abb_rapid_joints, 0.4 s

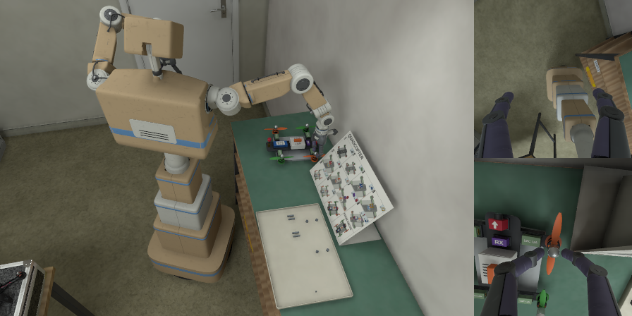R joints -54 122 -34 80 2 28 -88, 211 -678 85, -1 0 -100, -90 -43 1, 27, tips 0 -22 146, 0 21 146. L joints 125 13 -117 100 -65 29 -94, 384 144 280, 0 0 -100, 0 -100 0, 126, tips 0 75 146, 0 -74 147. Torso joints 620. Base. Camera -941 -568 1293, 64 17 -75, 24 -97 -1
T_ROB_R: MoveAbsJ [-54.5,121.8,-33.7,79.6,2.4,28.1,-88.4], vmax, fine, tool0;
T_ROB_R: g_MoveTo 26.7;
T_ROB_R: Set_thumb [0.0,-22.1,145.8];
T_ROB_R: Set_index [0.0,21.2,146.5];
T_ROB_L: MoveAbsJ [124.6,12.5,-117.4,100.5,-65.0,29.4,-93.7], vmax, fine, tool0;
T_ROB_L: g_MoveTo 126.1;
T_ROB_L: Set_thumb [0.0,74.5,146.0];
T_ROB_L: Set_index [0.0,-74.1,146.5];
Set_torso [620.3];
Set_base [0.0,0.0,0.0];

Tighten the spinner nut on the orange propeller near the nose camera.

T_ROB_R: MoveAbsJ [-54.5,121.7,-33.7,79.6,2.8,27.7,-129.4], vmax, fine, tool0;
T_ROB_R: g_MoveTo 15.2;
T_ROB_R: Set_thumb [0.0,-15.1,145.8];
T_ROB_R: Set_index [0.0,16.2,146.5];
